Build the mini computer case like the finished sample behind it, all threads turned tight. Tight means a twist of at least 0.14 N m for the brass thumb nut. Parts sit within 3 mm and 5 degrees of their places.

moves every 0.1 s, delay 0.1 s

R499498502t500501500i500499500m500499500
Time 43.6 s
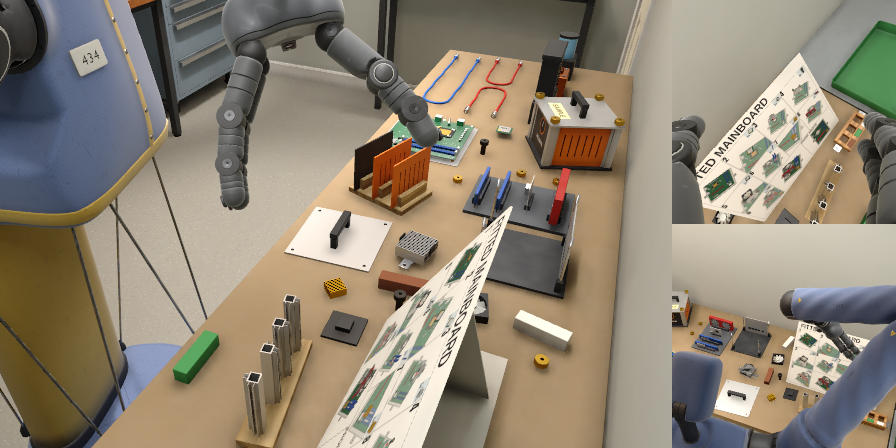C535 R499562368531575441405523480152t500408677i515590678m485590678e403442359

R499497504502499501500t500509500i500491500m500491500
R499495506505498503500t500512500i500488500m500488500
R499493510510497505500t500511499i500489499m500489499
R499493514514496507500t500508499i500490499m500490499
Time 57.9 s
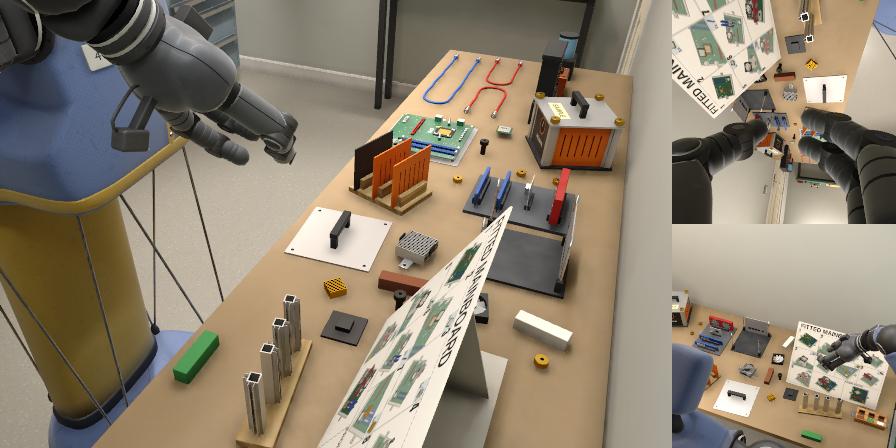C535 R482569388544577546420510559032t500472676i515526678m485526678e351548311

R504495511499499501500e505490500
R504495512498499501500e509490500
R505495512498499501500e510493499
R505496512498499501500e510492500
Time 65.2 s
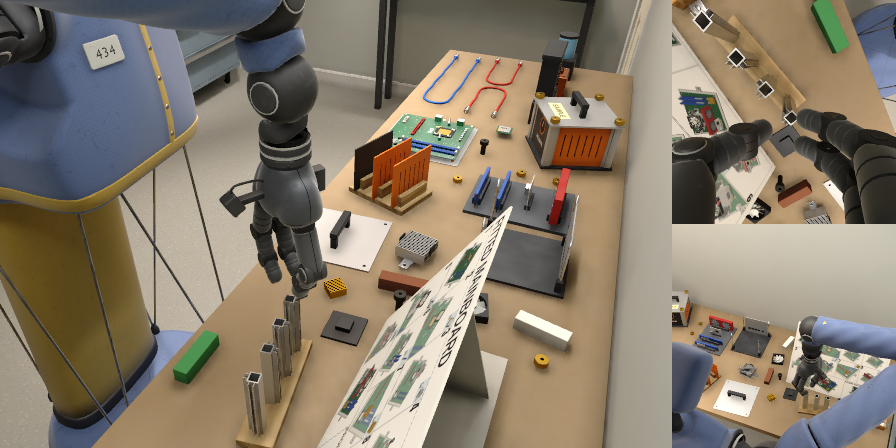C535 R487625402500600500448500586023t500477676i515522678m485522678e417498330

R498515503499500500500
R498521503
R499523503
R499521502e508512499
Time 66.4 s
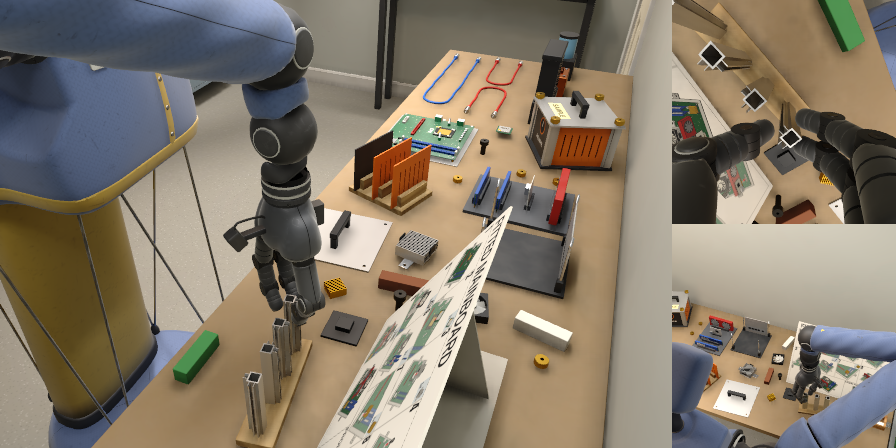C535 R486638403500600499448501586018t500480676i515520678m485520678e423505329

Rt500505500i500496500m500496500
Ri500496500m500496500
Rt500505500i500496500m500496500
Rt500501500i500499500m500499500
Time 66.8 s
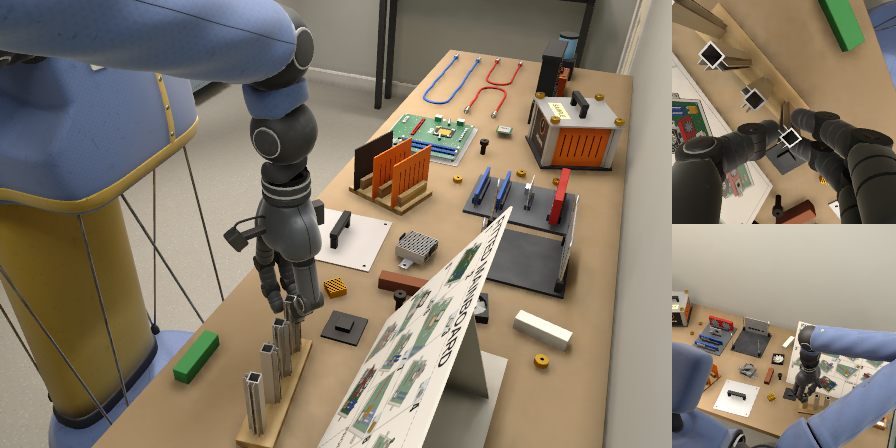C535 R486638403500600499448501586008t500485677i515516678m485516678e423505329

Rt500505498i500497499m500497499
Rt500509495i500494497m500494497
R499498501t500511494i500492496m500492496
R499494501
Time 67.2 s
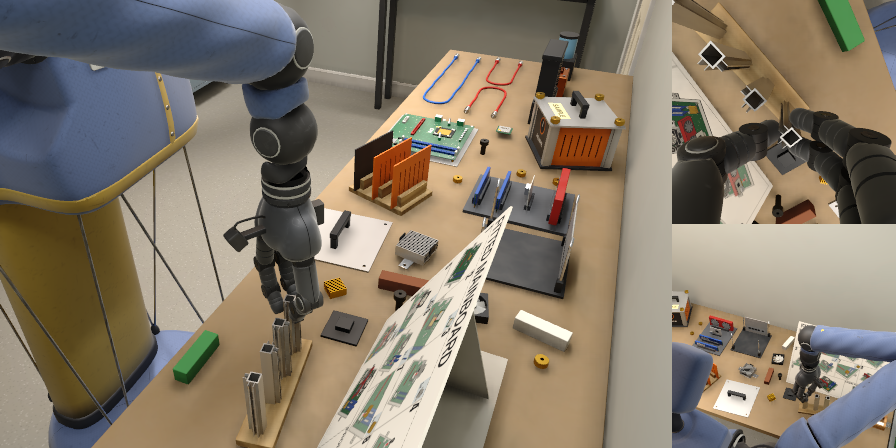C535 R486638403500600499448501586006t500486676i515515678m485515678e423505329

R499488502t500510496i500492497m500491497
R500480502
R501475502499501501500
R506479505500503501500
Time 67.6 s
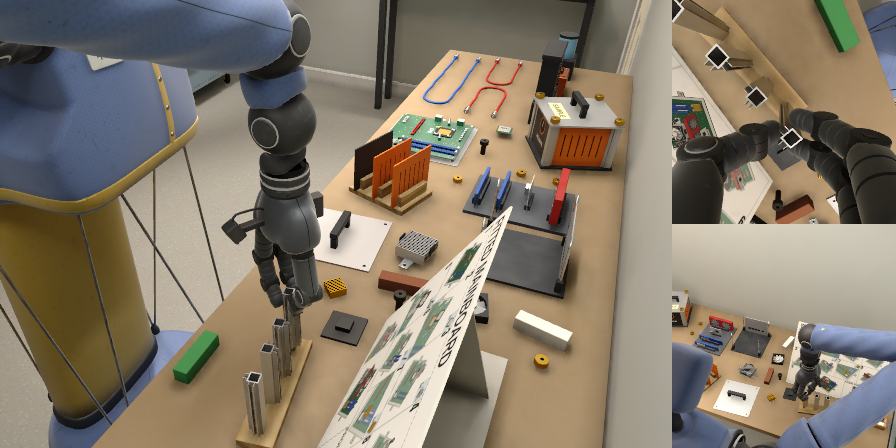C535 R486634403500600499448501586005t500487676i515514677m485514677e421503329

R513487509500506500500
R522491513500509500500
R530490517500512500500e527492516
R538487522500515500500e533490521
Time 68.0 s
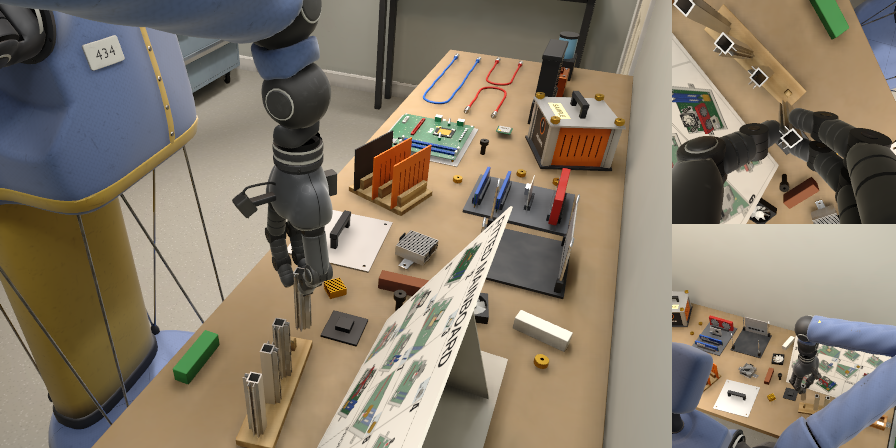C535 R491628405500600499456500590005t500487676i515514677m485514678e425499333

R545485526500518499500e537491525
R547485527500519499500
R548484527500520499500
R547484527500520499500
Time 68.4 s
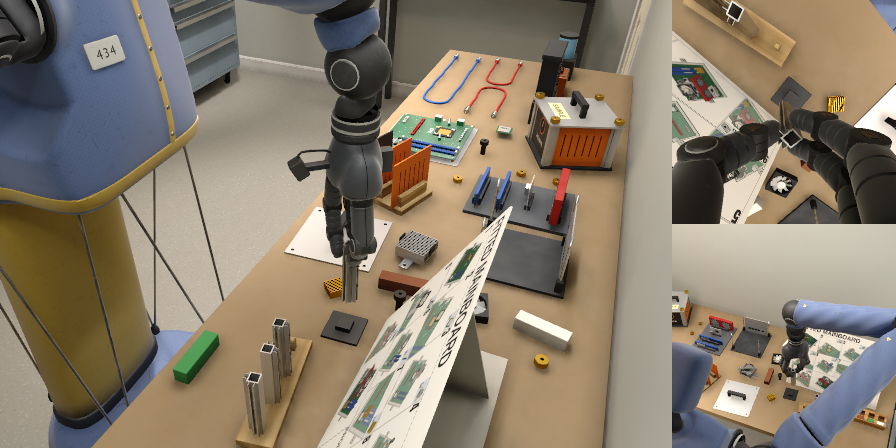C535 R510622415499600499479501598005t500487676i515514677m485514678e440494343

R546485527500519499500e534497527
R546485526500519499500e533498529
R547484527500519499500e533500530
R547486527500519499500e533502530
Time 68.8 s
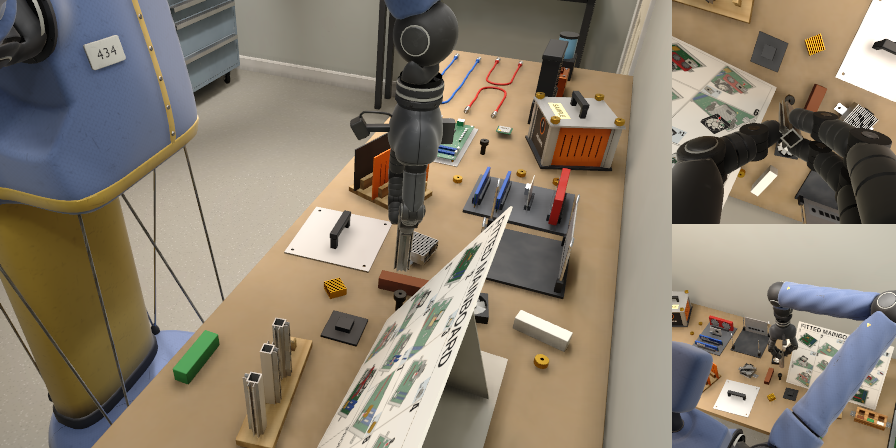C535 R530616426499600499508501600005t500487676i515514677m485514678e456492356

R547486527500519499500e533503532
R547487527500519499500e532504533
R547488526500519499500e531506533
R547488527500520499500e531504537
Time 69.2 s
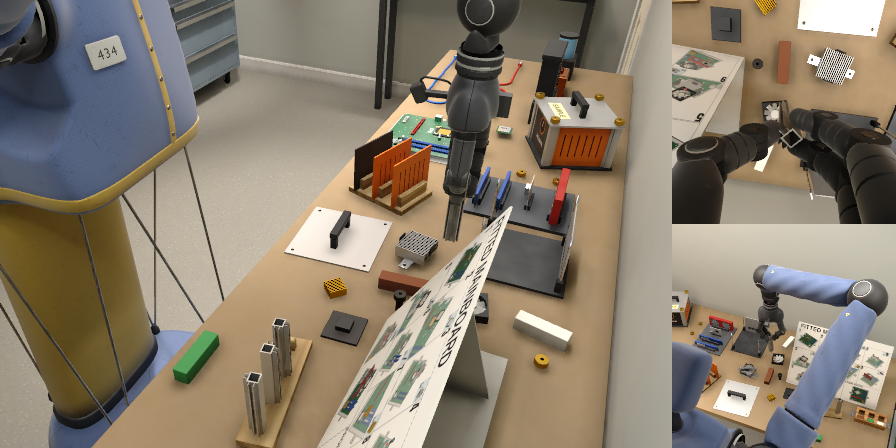C535 R550611437499600500536501593005t500487676i515514677m485514678e470493371

R547490527500520499500e528496545
R547492527500519499500e528498548
R546493527500519499500e529507544
R547495527500519498500e530515543
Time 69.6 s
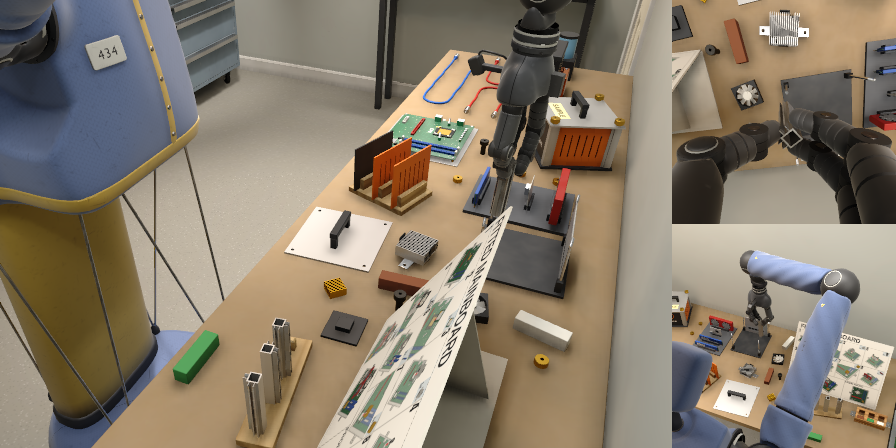C535 R571607448499600500561501579005t500487676i515514677m485514678e482492389

R547497526500519498500e530516547
R547498526499519499500e526511556
R546497527499519499500e526513560
R540498524500517499500e523518553
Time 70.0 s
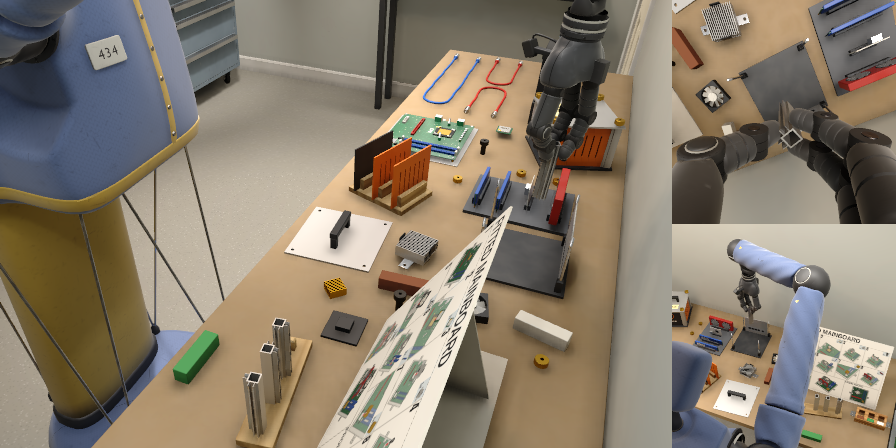C535 R591606459499600500581501559005t500487676i515514677m485514678e494496410

R533498519500514498500
R525498513500510498500
R517499509499507499500
R508503505499504499500
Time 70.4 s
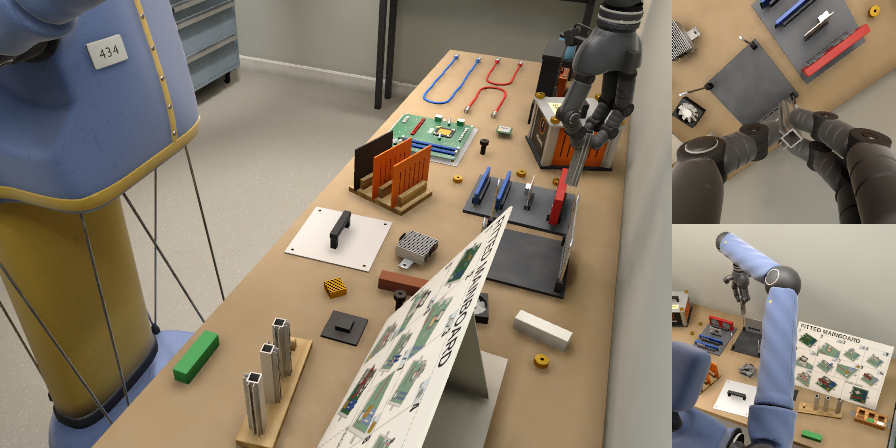C535 R606606468500600501591500540005t500487676i515514677m485514678e501503430

R502505503
R499505500
hold
hold
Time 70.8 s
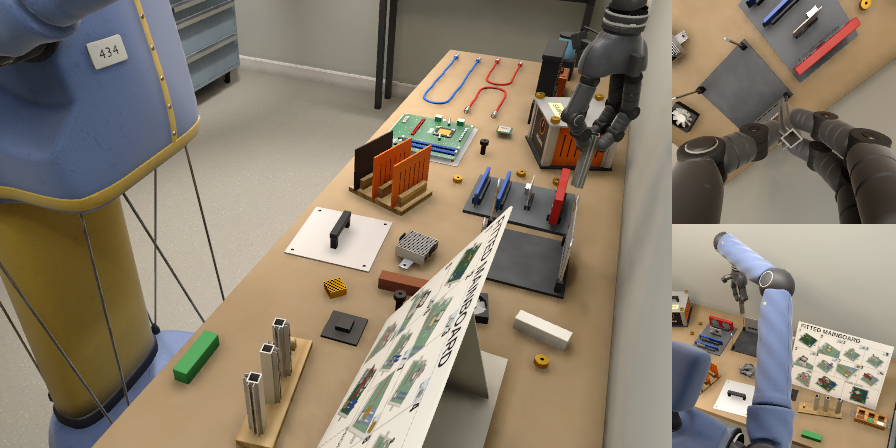C535 R609608469500600500593500537005t500487676i515514677m485514678e503506433

hold
hold
hold
R498499500
hold
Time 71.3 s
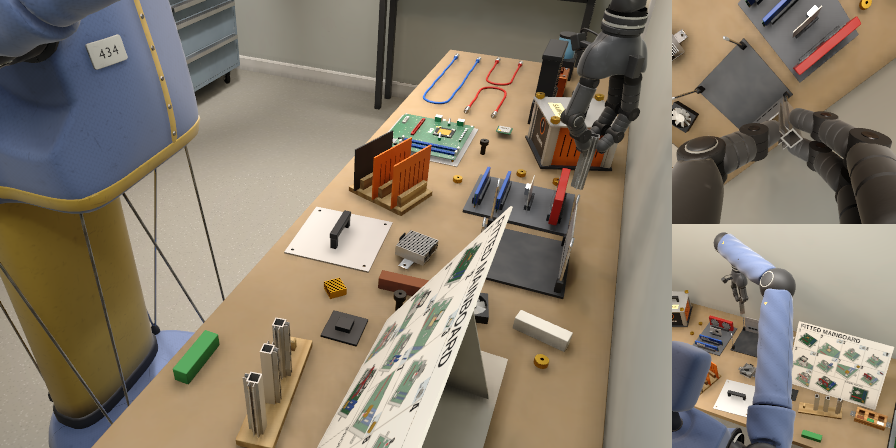C535 R609608469500600500593500537005t500487676i515514677m485514678e503506432

R498499501
hold
hold
R500503499500500499500
R501507498501499497500
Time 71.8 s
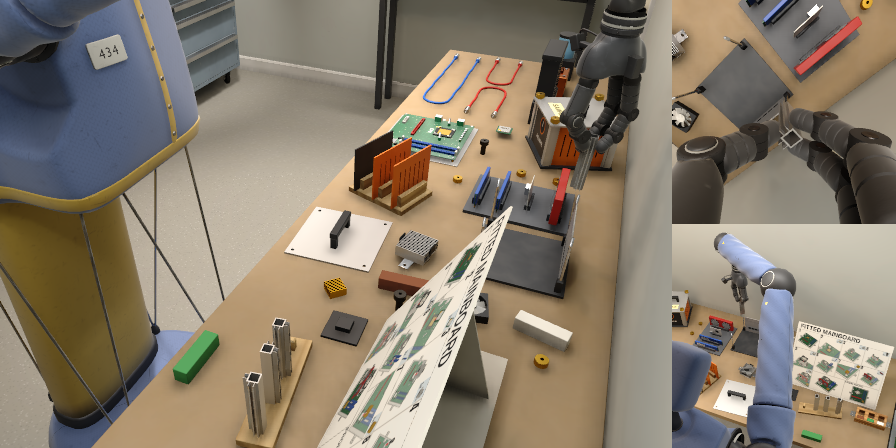C535 R608608469501600500593500537005t500487676i515514677m485514678e503506432

R500509499
R499509500
R499509502
R500508502
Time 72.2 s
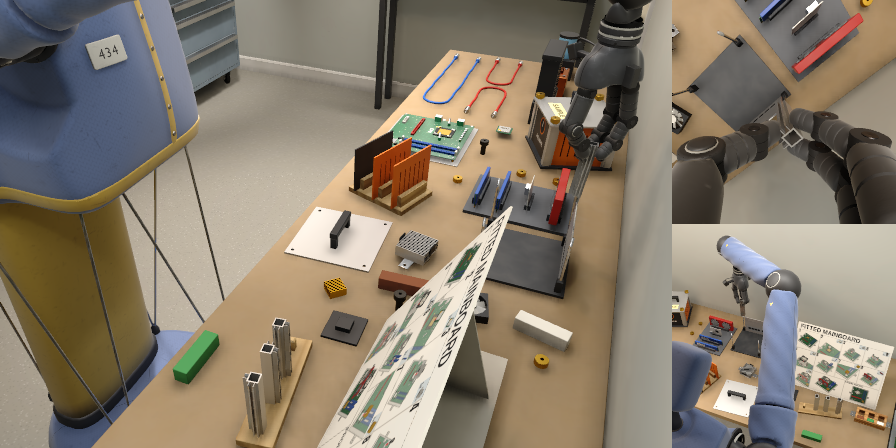C535 R609612468503600501592497538004t500487676i515514677m485513677e503507428

R499509501
R499509501
R499506501
hold
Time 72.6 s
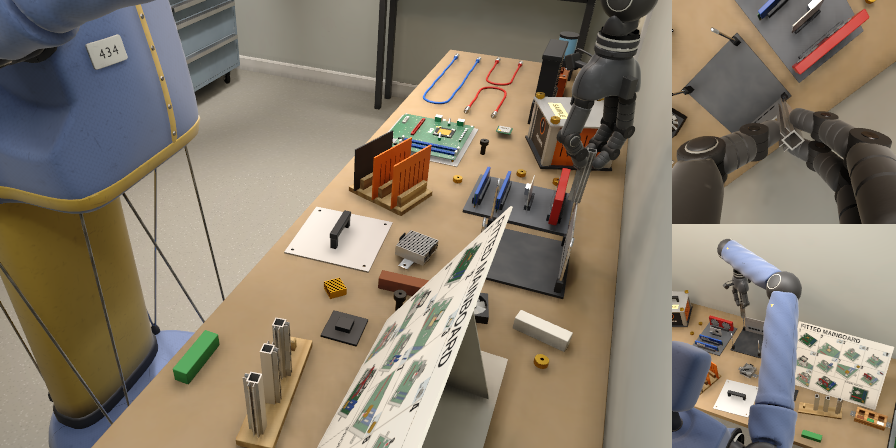C535 R609616468503600501592497538004t500487676i515514677m485513677e504510427

hold
hold
R499496500500500497500
R499493500501500495500
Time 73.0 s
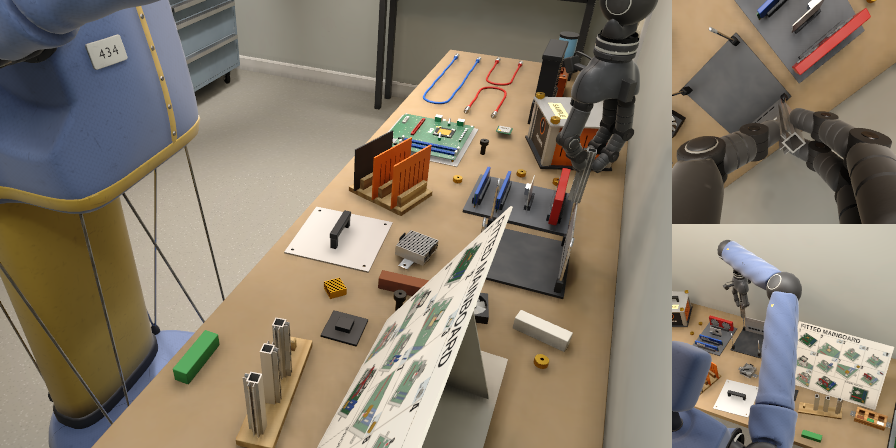C535 R609617468503600501592497538004t500487676i515514677m485513677e504510427

R498493499
R498497500501500499500
hold
hold
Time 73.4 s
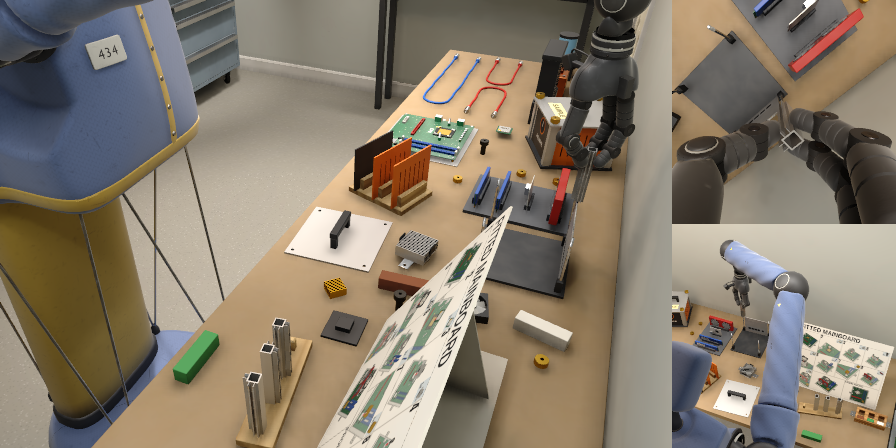C535 R609615468508600502592492538004t500487676i515514677m485513677e502509422

hold
hold
R498497502500500501500
R499496502499500502500
R499498502
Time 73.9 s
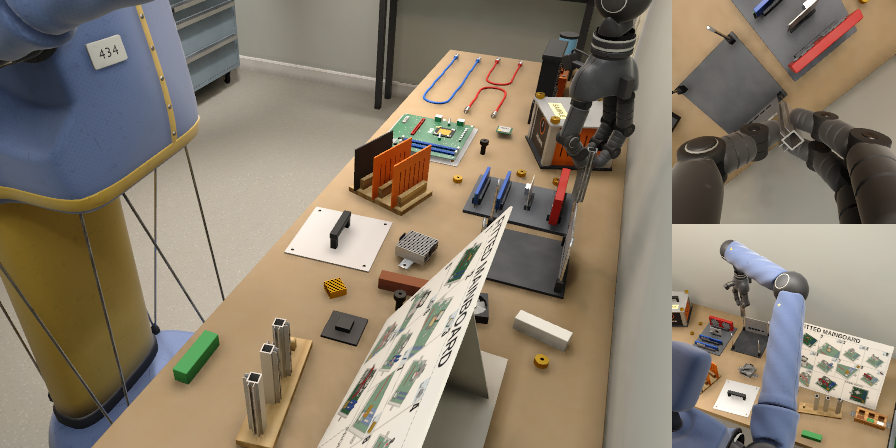C535 R609615468507600502592493538004t500487676i515514677m485513677e502509422

R499501502
R499503501
R499504501
R499504501
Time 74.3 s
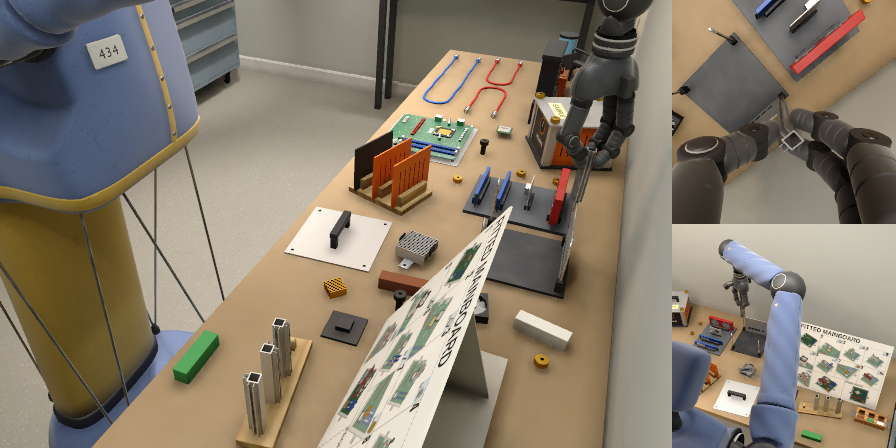C535 R609616468506600502592494538004t500487676i515514677m485513677e503509424

R499504501
R499502501
hold
hold
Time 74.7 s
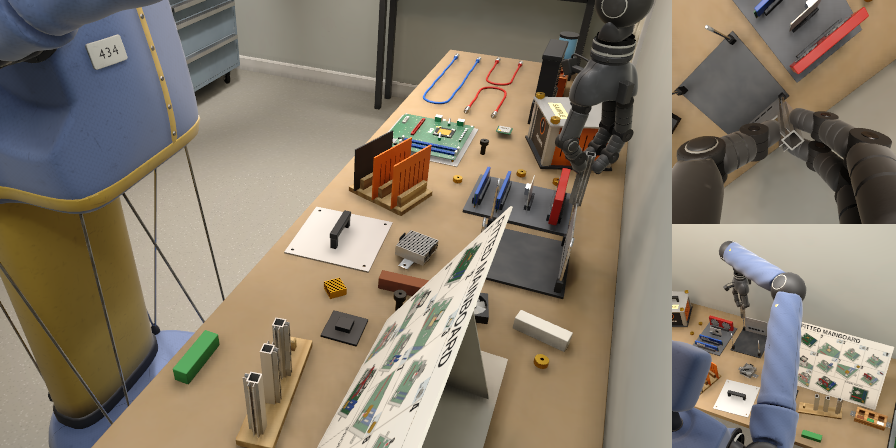C535 R609618468506600502592494538004t500487676i515514677m485513677e503510423

R498509501
R498521501e505513502
R499531500
R500532500
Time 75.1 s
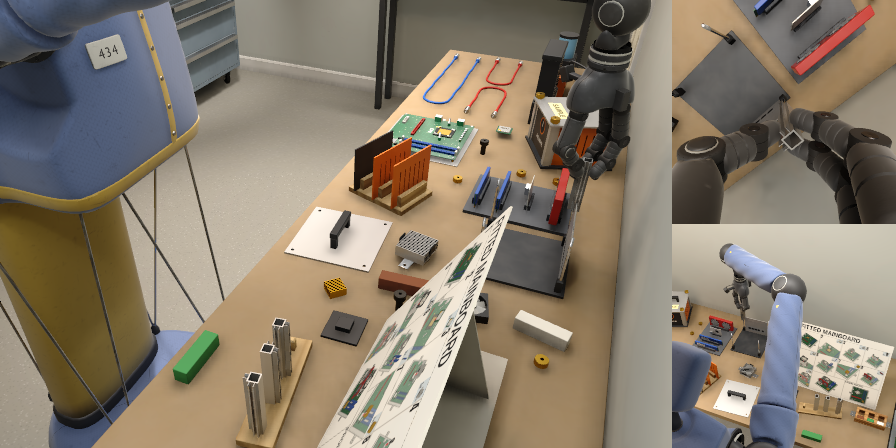C535 R609622468505600501592494538004t500487676i515514677m485513677e504512423

R499529500t500509497i500491497m500491496
R498523501
R498518501
R499515501
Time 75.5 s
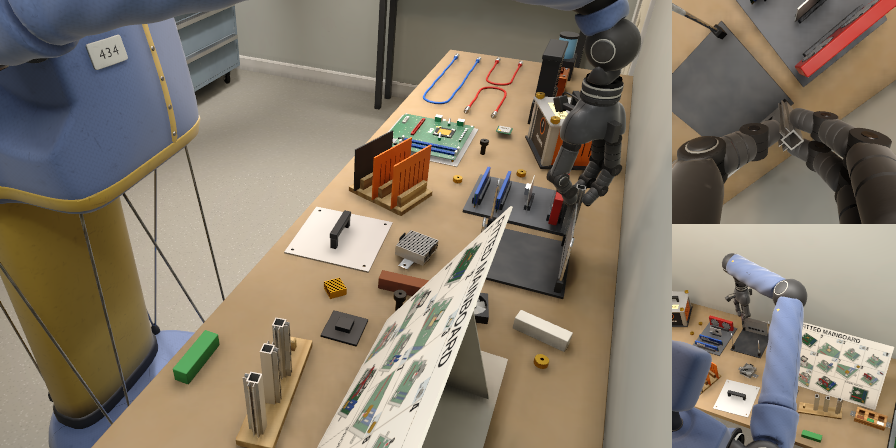C535 R609635468505600502592494538004t500487676i515514677m485513677e506520422

R499512501
R499509501
hold
hold
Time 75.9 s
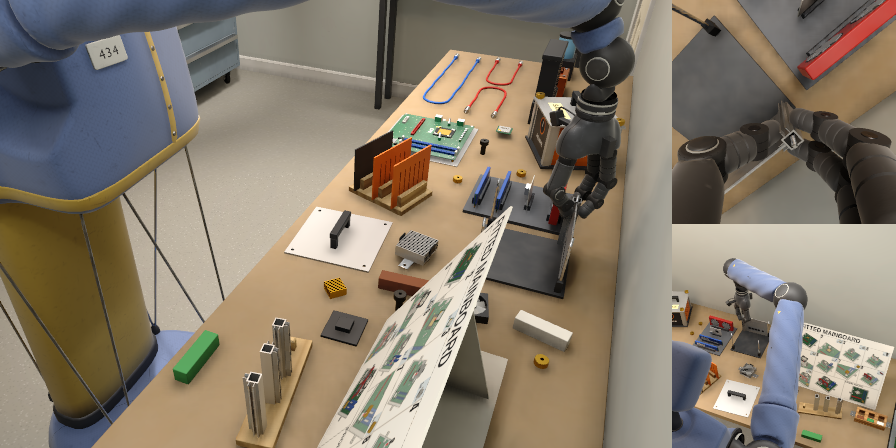C535 R609641468506600502592494538004t500487676i515514678m485513677e507524421

R499500501t500507497i500493498m500494498
Rt500502499i500498499m500498499
Rt500499500i500501500m500501500
Rt500498500i500502500m500502500
Rt500497500i500503500m500503500
Rt500496500i500504500m500504500
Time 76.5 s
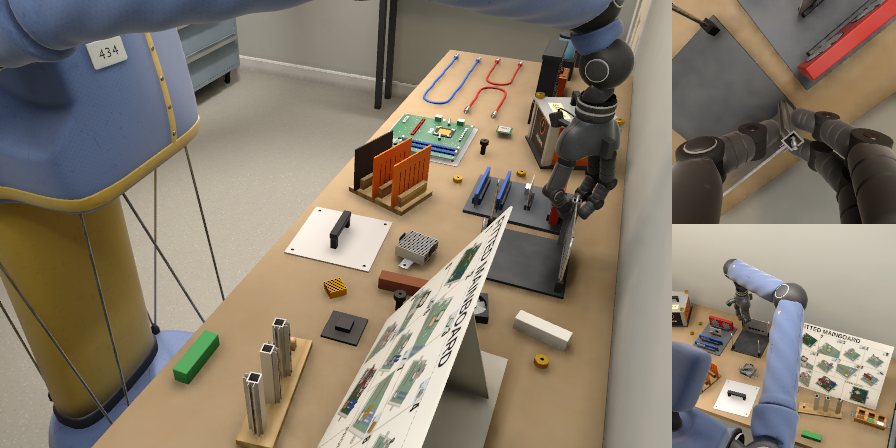C535 R609641468506600502592494538009t500485676i515516678m485515677e507524421

Rt500492500i500507500m500508500
Ri500505500m500506500
Rm500503500
hold
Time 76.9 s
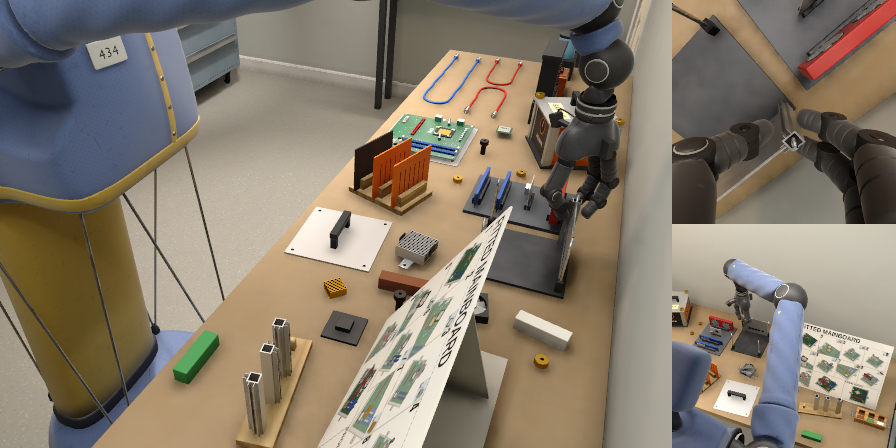C535 R609641468506600502592494538023t500477676i515522678m485522677e507524421

R499498501
R499494501
R499488501
R499480501e499490506
R498475500
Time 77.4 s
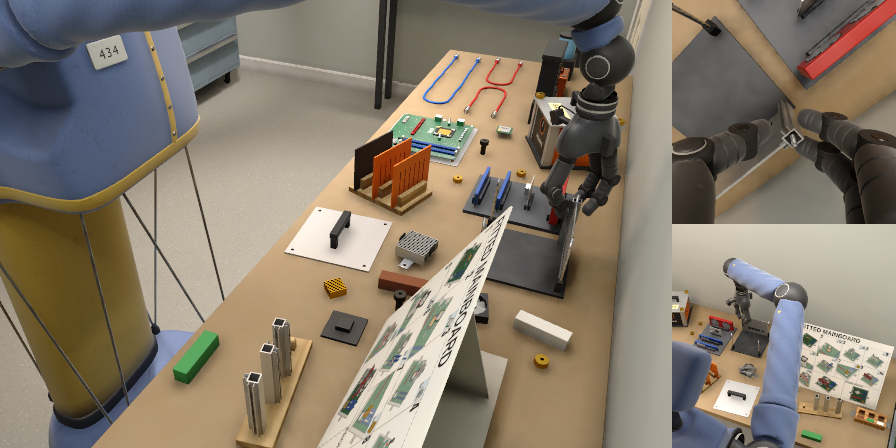C535 R609639468506600502592494538024t500476676i515522678m485522677e506523421

R492473497500501498500
R485476492500502497500
R478480484500504495500
R471482479500505494500e478483452
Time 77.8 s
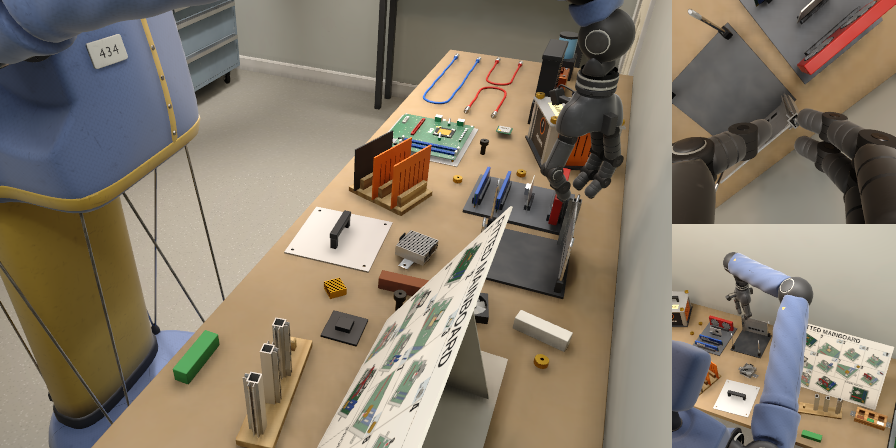C535 R606629466508600501593492537024t500476676i515522678m485522677e503515415

R463483474501506492500e471483441
R458483472501507491500e466485437
R455484469501508490500e462488437
R454484469501508490500t500499500m500501500e460490441
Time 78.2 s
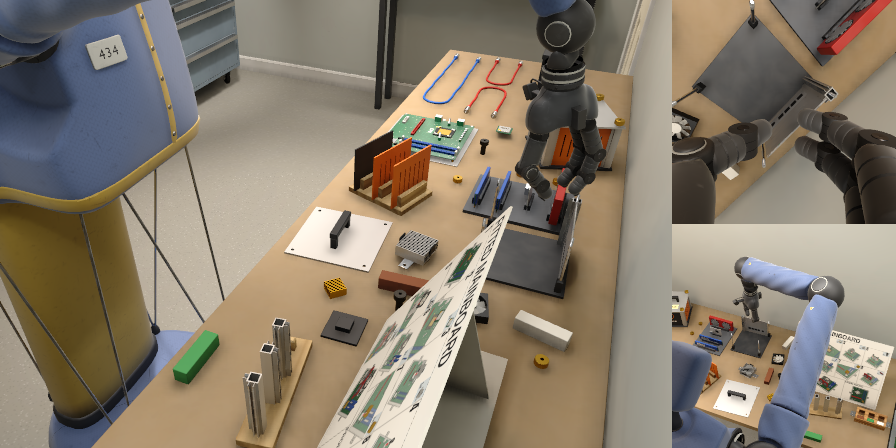C535 R592622455521598501594480528024t500476676i515522678m485522677e490506391

R454484469500507490500e458491446
R454484469500507491500e458492451
R454484468500508492500e457492455
R454484468501508494500i500501500e457493460
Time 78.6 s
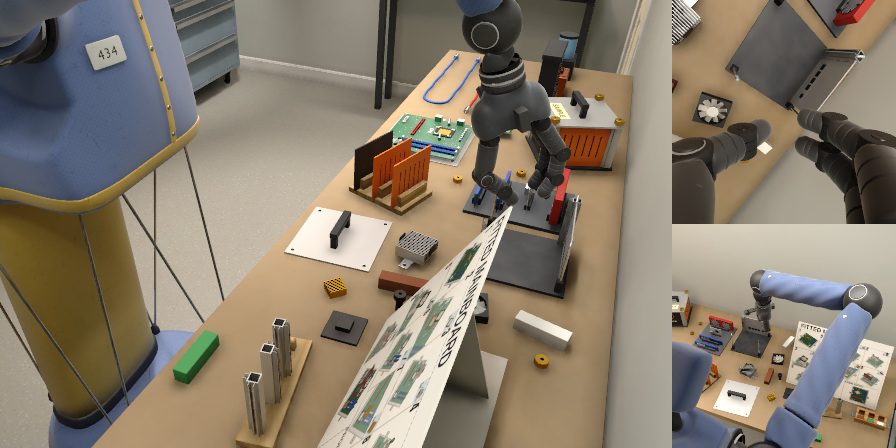C535 R573615441536593498592465518025t500476676i515522678m485523677e472501367

R455484469501508496500e458494464
R455485469500508498500e459494468
R455486468500507500500e459494471
R456489468500507501500t500499500e460497473
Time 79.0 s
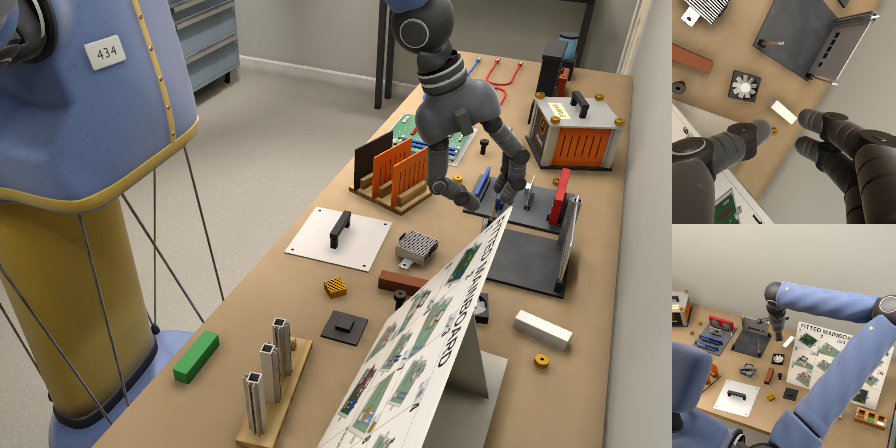C535 R553609427543590495590457506025t500476676i515523678m485523677e453497351

R456495469500508502500e462500474
R455501468500508503500e463504475
R455507468501508504500e463507476
R456511468501508506500i500501500m500501500
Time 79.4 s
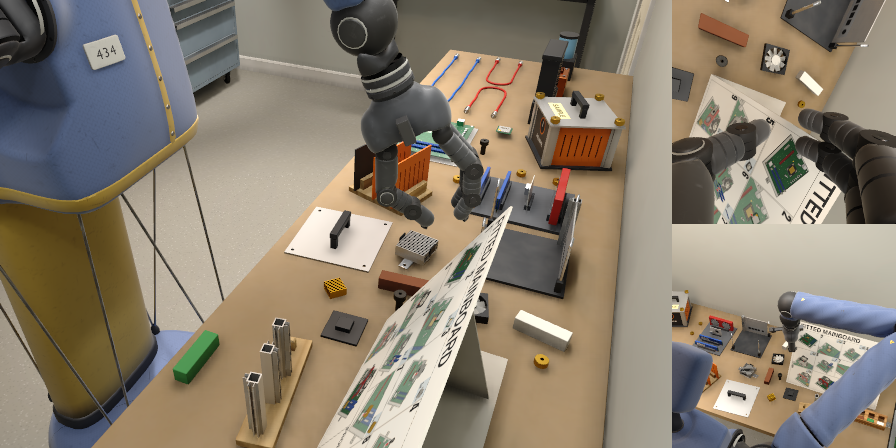C535 R535606413542590491591458496026t500475676i515523678m485523677e436496339

R456513468502508507500
R456514468502509508500e465514479
R457515468502509510500e467513481
R456515467503508512500e466515482
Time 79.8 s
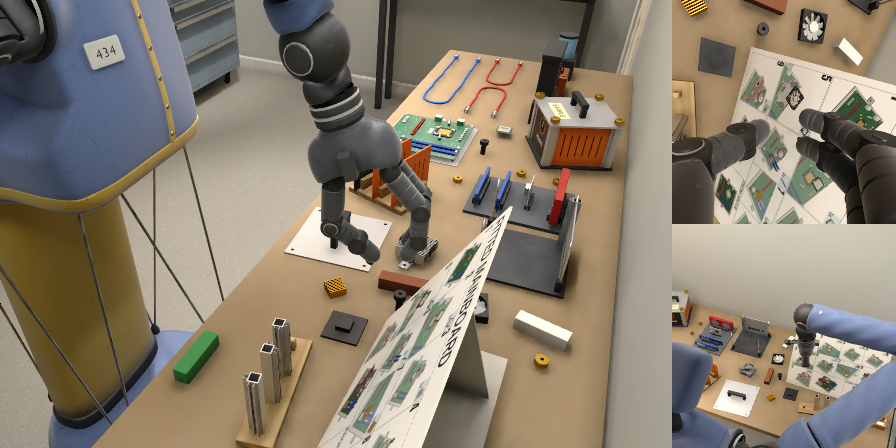C535 R516612399533594490593466484027t500475676i515524678m485524677e420501330

R456516467504508512500e463517481
R456516467504508511500t500499500m500501500e462519482
R457515467504508511500e462520483
R457515468505508511500e462522485
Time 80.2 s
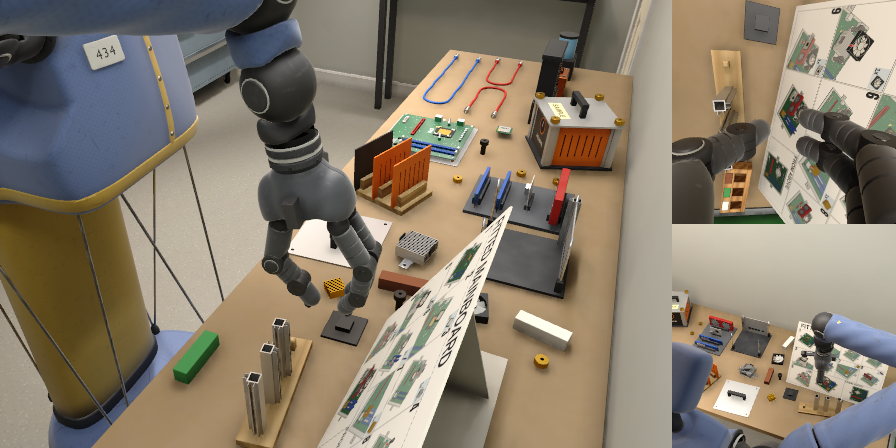C535 R497619384518598492594481472027t500475676i515524678m485524677e404507322

R462515472504507510500e467521487
R468514477503506508500e472518490
R476513482502505506500e480515493
R483510488502503504500e486512496
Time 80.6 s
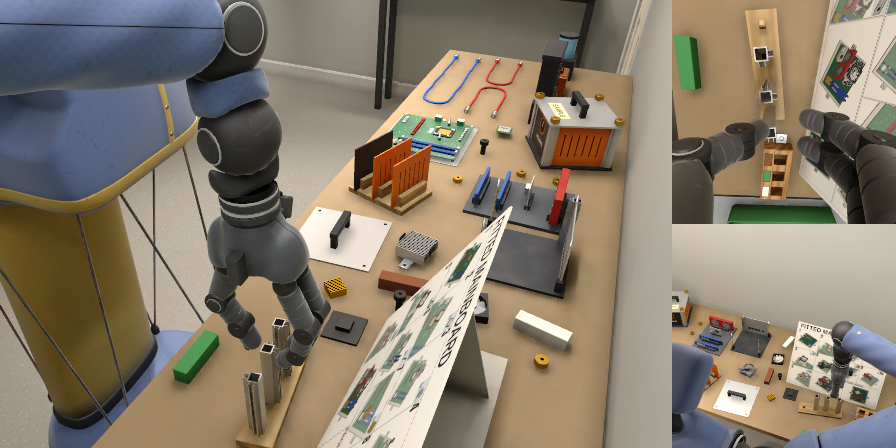C535 R480626372504600498592495461028t500474676i515524678m485525678e390515317

R491507494501501503500
R497503499
R500500501
hold
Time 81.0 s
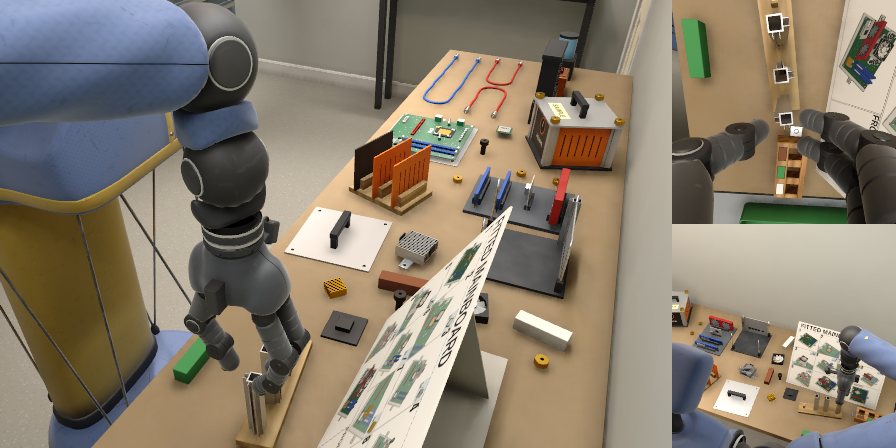C535 R476630368500600500591500459028t500474676i515524678m485525678e386518315

hold
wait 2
R500498502
hold
R500498502
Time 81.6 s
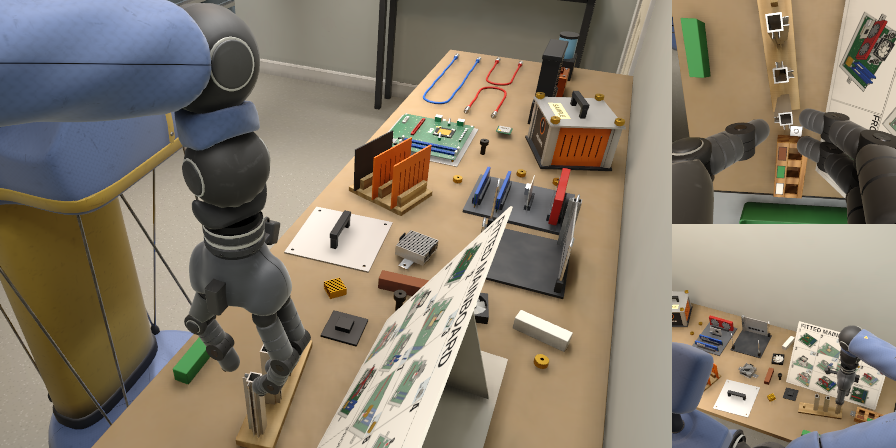C535 R476630368500600499591500459028t500474676i515524678m485525678e386518315

hold
hold
R499507503501501500500
R498515505501502499500
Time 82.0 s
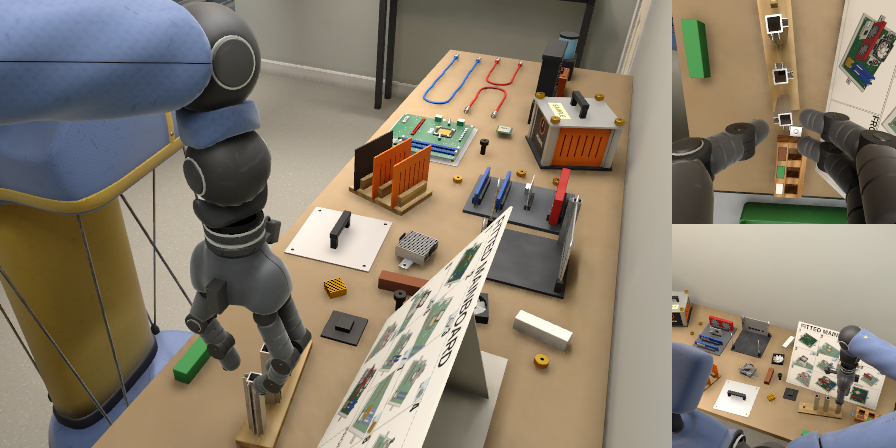C535 R476630368500600499591500459028t500474676i515524678m485525678e387518315

R498519504501501499500
R498517502
R499509501
hold
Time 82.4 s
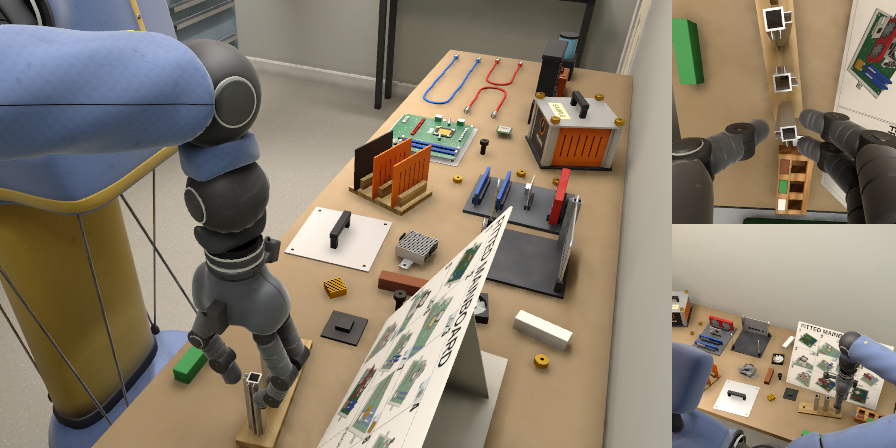C535 R475638369500600501591500458028t500474676i515524678m485525678e387522314

R500498502
Rt500504500i500496500m500497500
Rt500505500m500496500
Ri500496500
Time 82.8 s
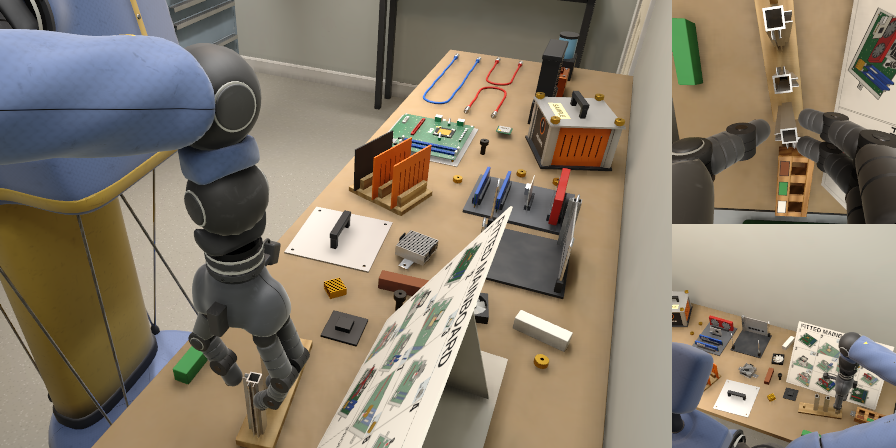C535 R475638369500600501591500458025t500476676i515523678m485524678e387523314

Rt500505500i500496500m500496500
Rt500505500i500496500m500496500
Rt500505500i500496500
Rt500499500i500501500m500500501
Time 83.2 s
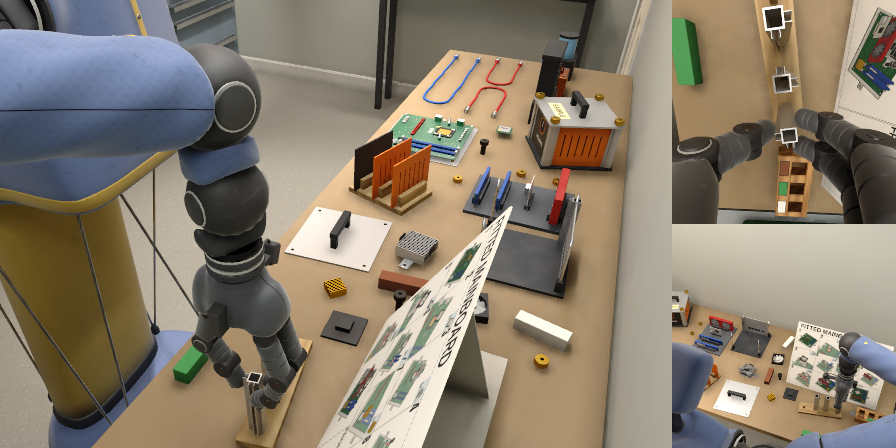C535 R475638369500600501591500458016t500481677i515519678m485519678e387523314

Rt500504498i500497499m500498499
Rt500509496i500493497m500494498
Rt500512496i500490497m500492497
Rt500511496
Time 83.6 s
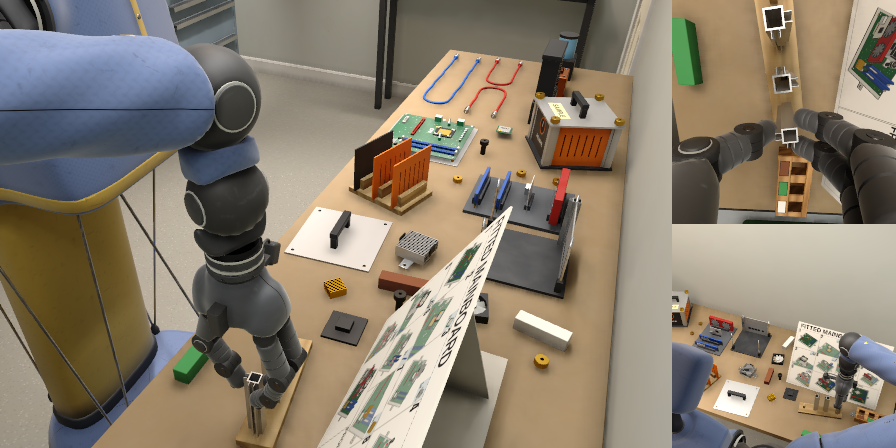C535 R475638369500600501591500458014t500482676i515519678m485519678e387523314

R499494501i500490497m500492497
R499488502
R500479502e495491502
R500472501
